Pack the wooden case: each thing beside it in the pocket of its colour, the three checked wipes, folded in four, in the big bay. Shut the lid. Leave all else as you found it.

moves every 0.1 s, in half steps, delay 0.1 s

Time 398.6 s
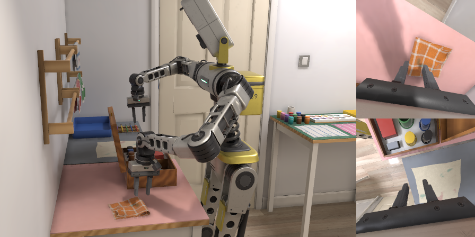C515 R450634734505600501403505477037e504565776 L468668590492600497409491460036e522600541

L500528497
L500530497500498500500
L500526497
L500522500
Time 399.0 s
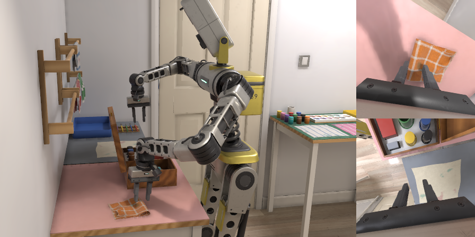C515 R450634734505600501403505477037e504565776 L468674589492600497409491459036e523602542

L500520500
L500518500
L500514500
L500510500
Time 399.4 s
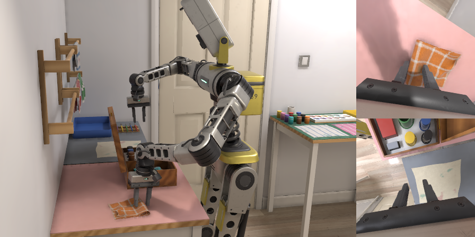C515 R450634734505600501403505477037e504565776 L468678589492600497409491459036e523604543

L500508500
L500506500
L500504500
hold
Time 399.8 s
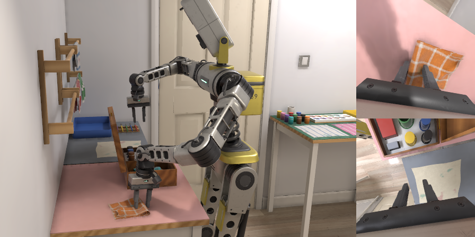C515 R450634734505600501403505477037e504565776 L468680589492600497409491459036e523604543

hold
hold
L499500499499500501494
L496500499499500501488
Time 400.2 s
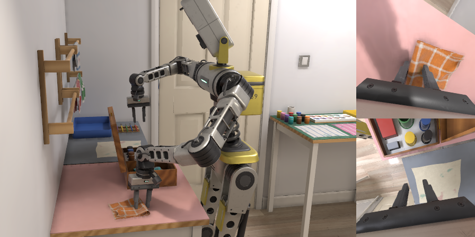C515 R450634734505600501403505477037e504565776 L468680589491600497409491459030e523604543

L494500497
L493500496499500501493
L493500496
L494500497500500503495
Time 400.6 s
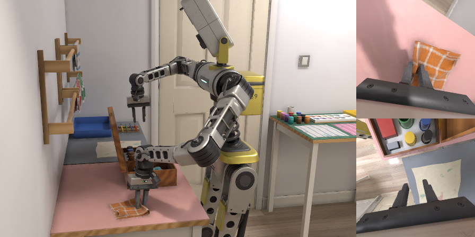C515 R450634734505600501403505477037e504565776 L466680588491599496409490459017e522604544

L494500497
L494502497500500500494
L493500496499500499494
L493500496500500500495
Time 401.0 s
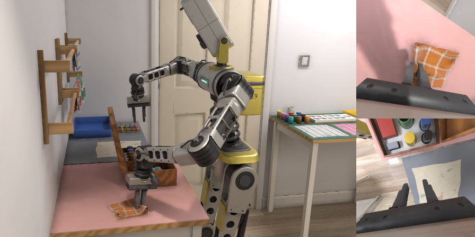C515 R450634734505600501403505477037e504565776 L465679588490599496409489459011e522604544

L496500499500500500495
L499500499500500500495
hold
hold
hold
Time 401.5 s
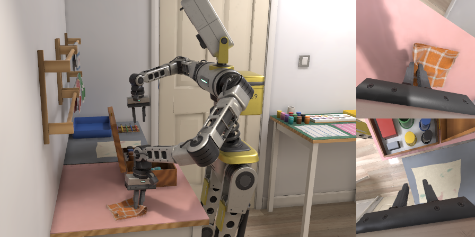C515 R450634734505600501403505477037e504565776 L464679588490599496409489459010e522604544

hold
L500500500
L500498500
L500496500
L500494500
L499492499
L499486499500498500500
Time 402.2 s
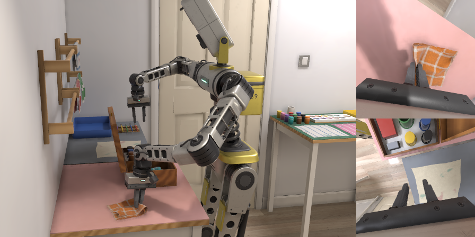C515 R450634734505600501403505477037e504565776 L464678588490599496409489459005e522604543

L499480499
L499476499
L496470499500500503500
L496462499
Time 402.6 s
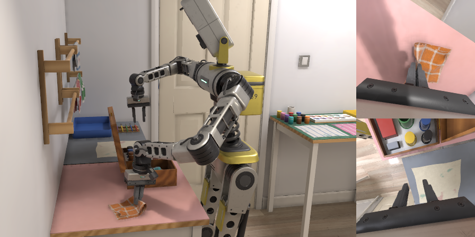C515 R450634734505600501403505477037e504565776 L464673587489599496410489459003e522602542

L499456499497500503500
L497454500
L497454500499500501500
L499456499500500503500
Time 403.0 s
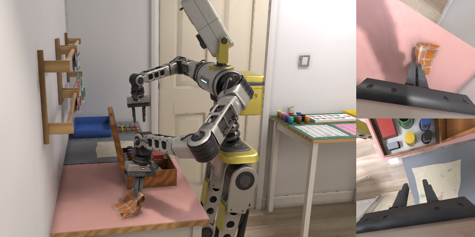C515 R450634734505600501403505477037e504565776 L463663587487599495410486459003e521598540

L500464500
L500474500499500501500
L500484500
L499492499
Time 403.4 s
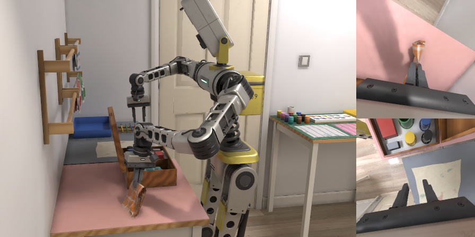C515 R450634734505600501403505477037e504565776 L463656587486599494410484459003e522596539

hold
hold
hold
hold
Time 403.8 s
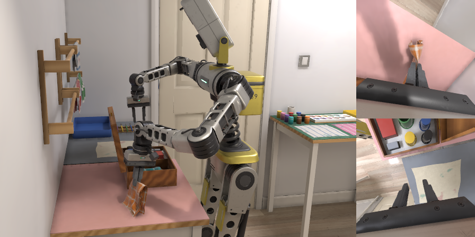C515 R450634734505600501403505477037e504565776 L463656587486599494410485459003e521596539

hold
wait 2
L501492501
L503482503500502500500
L503474506e494484495
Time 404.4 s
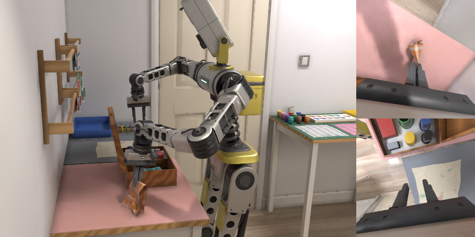C515 R450634734505600501403505477037e504565776 L463654587485599494410484460003e521595539

L503470506500502503500
L505464507500504503500
L506458508
L508454515499504501500
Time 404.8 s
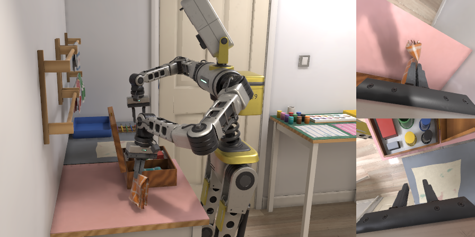C515 R450634734505600501403505477037e504565776 L464646589484599495409483461003e521592538

L507452520500506503500
L510452525500506503500
L510452528499506504500
L510454534
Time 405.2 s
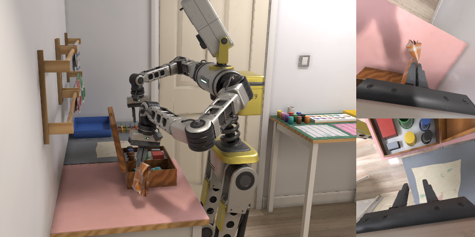C515 R450634734505600501403505477037e504565776 L466635594481598495408480466003e518589538

L510456536499504501500
L509462541497506503500
L506466544499506504500
L502474548500506503500
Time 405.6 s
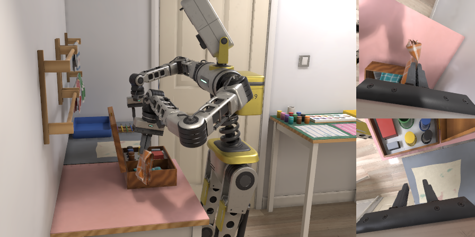C515 R450634734505600501403505477037e504565776 L468627603478597495407478469003e511588542

L499480551e457482529
L498488555500504500500e455474532
L497492557500504500500e456482536
L496494558500504500500e456478539
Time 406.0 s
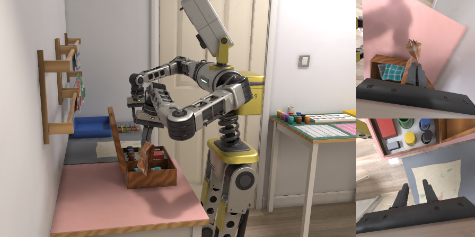C515 R450634734505600501403505477037e504565776 L468623615478597495407477472003e501584550

L496494558500504500500e457476544
L493494558500504503500e462488544
L494496557500504503500
L494496557500504500500e467490551
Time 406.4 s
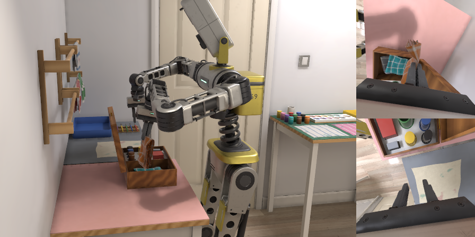C515 R450634734505600501403505477037e504565776 L467622627476597495406476475003e493581560

L493498558500504500500e468476547
L491500557501504501500e472476545
L490502553500504503500
L488504549
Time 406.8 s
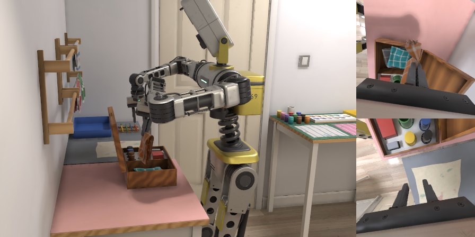C515 R450634734505600501403505477037e504565776 L465622640476597496406475478003e487577571

L485506546
L482510543500500503500
L482512540
L485516535500500503500
